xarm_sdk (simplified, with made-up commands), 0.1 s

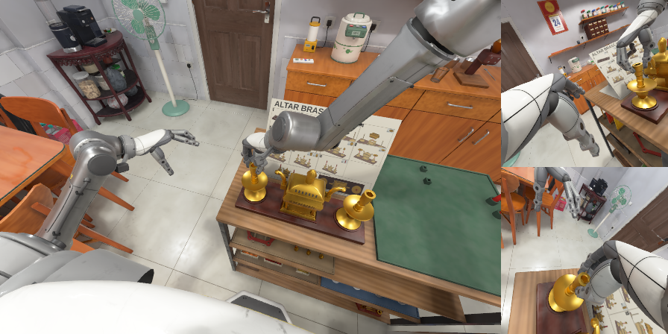R 501 133 179, -3 1 -100, 62 79 -1, 21, tips 15 29 134, 26 67 136, 7 66 134, -11 46 60. L 468 363 177, 25 -38 -89, -88 30 -38, 104, tips 9 10 133, 25 -112 135, 6 -113 135, -11 -113 131. Base. Camera 127 27 652, 60 19 -78, 30 -95 0
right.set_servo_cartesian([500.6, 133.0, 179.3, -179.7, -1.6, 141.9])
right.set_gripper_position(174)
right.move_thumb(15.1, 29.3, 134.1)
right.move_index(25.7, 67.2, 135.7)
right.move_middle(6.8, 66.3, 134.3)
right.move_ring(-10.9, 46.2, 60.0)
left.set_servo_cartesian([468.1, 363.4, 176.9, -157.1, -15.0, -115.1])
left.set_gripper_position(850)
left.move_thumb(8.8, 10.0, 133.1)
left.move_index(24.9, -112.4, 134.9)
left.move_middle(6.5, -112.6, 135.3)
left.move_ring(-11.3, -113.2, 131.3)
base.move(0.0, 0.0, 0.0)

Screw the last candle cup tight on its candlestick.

right.set_servo_cartesian([503.7, 128.6, 178.5, -180.2, -0.3, 113.4])
right.set_gripper_position(52)
right.move_thumb(15.1, 43.2, 130.0)
right.move_index(24.4, 58.6, 133.2)
right.move_middle(7.1, 63.2, 133.2)
right.move_ring(-10.9, 45.3, 60.6)
left.set_servo_cartesian([468.4, 362.4, 177.2, -157.2, -14.9, -115.1])
base.move(0.0, -0.1, 0.0)
